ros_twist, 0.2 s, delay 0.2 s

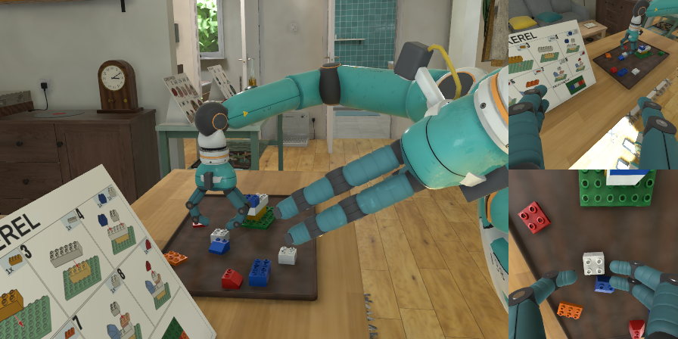R 488 -462 39, -1 -1 -100, -87 49 0, 42, tips 0 -30 130, 12 29 130, -12 29 131. L 426 87 281, 42 -70 -58, -86 -51 -2, 126, tips 0 75 145, 12 -74 147, -12 -74 147. Base. Camera 590 458 423, -19 -94 -27, -98 20 -3

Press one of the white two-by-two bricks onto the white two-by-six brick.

right_twist: {linear: {x: -0.002, y: -0.008, z: -0.025}, angular: {x: 0.00, y: 0.00, z: 0.00}}
right_gripper: {position: 0.042}
right_thumb: {thumb_x: 0.000, thumb_y: 0.000, thumb_z: 0.000}
right_index: {index_x: 0.000, index_y: 0.000, index_z: 0.000}
right_middle: {middle_x: 0.000, middle_y: 0.000, middle_z: 0.000}
left_twist: {linear: {x: 0.000, y: 0.000, z: 0.000}, angular: {x: 0.00, y: 0.00, z: 0.00}}
left_gripper: {position: 0.126}
left_thumb: {thumb_x: 0.000, thumb_y: 0.000, thumb_z: 0.000}
left_index: {index_x: 0.000, index_y: 0.000, index_z: 0.000}
left_middle: {middle_x: 0.000, middle_y: 0.000, middle_z: 0.000}
cmd_vel: {linear: {x: 0.000, y: 0.000}, angular: {z: 0.00}}
